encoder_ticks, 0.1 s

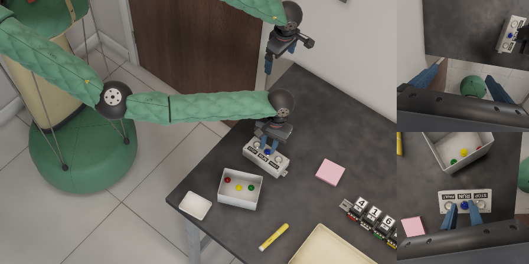R joints 72 -10 -76 41 -125 94 -54, 948 202 890, 6 -21 -98, -97 -23 -1, 26. L joints 123 -18 142 97 55 52 128, 814 401 1055, 0 0 -100, 0 -100 0, 110. Torso joints 753. Camera 1418 -589 2465, -37 37 -85, 73 69 -2
2864,1933,1183,2510,621,3112,1433,26,3451,1844,3666,3150,2678,2635,3509,110,753

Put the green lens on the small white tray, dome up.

2856,2000,1214,2580,647,3118,1478,26,3451,1844,3665,3151,2678,2635,3508,110,753
